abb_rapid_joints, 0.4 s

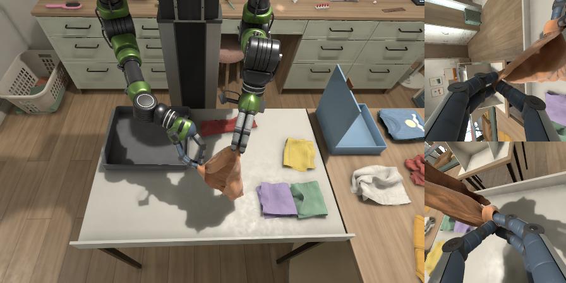R joints -20 -18 101 80 -47 47, 456 24 188, 67 43 -61, 21 -89 -39, 0, tips 0 -7 144, 12 5 146, -12 6 146. L joints -8 -14 134 3 -101 -9, 488 135 331, 81 -26 -52, -49 16 -86, 0, tips 0 5 145, 12 -4 146, -12 -4 147. Torso joints 801. Base. Camera 828 35 868, -55 5 -83, 4 100 3
T_ROB_R: MoveAbsJ [-19.6,-17.9,101.1,79.5,-47.5,47.3], vmax, fine, tool0;
T_ROB_R: g_MoveTo 0.0;
T_ROB_R: Set_thumb [0.0,-6.8,144.3];
T_ROB_R: Set_index [11.5,5.4,146.4];
T_ROB_R: Set_middle [-11.5,5.9,145.8];
T_ROB_L: MoveAbsJ [-8.4,-13.9,133.7,2.9,-101.0,-8.7], vmax, fine, tool0;
T_ROB_L: g_MoveTo 0.0;
T_ROB_L: Set_thumb [0.0,4.8,145.0];
T_ROB_L: Set_index [11.5,-4.0,146.4];
T_ROB_L: Set_middle [-11.5,-4.3,147.0];
Set_torso [800.5];
Set_base [0.0,0.0,0.0];

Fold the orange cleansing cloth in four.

T_ROB_R: MoveAbsJ [-19.5,-17.9,101.0,79.5,-47.6,47.3], vmax, fine, tool0;
T_ROB_R: g_MoveTo 32.9;
T_ROB_R: Set_thumb [0.0,-25.2,145.0];
T_ROB_R: Set_index [11.5,23.3,146.5];
T_ROB_R: Set_middle [-11.5,23.7,146.2];
T_ROB_L: MoveAbsJ [-8.2,-13.9,133.8,3.0,-101.1,-8.9], vmax, fine, tool0;
T_ROB_L: Set_thumb [0.0,-10.4,137.1];
T_ROB_L: Set_index [11.5,7.8,140.4];
T_ROB_L: Set_middle [-11.5,8.4,140.3];
Set_base [0.0,-0.2,0.0];
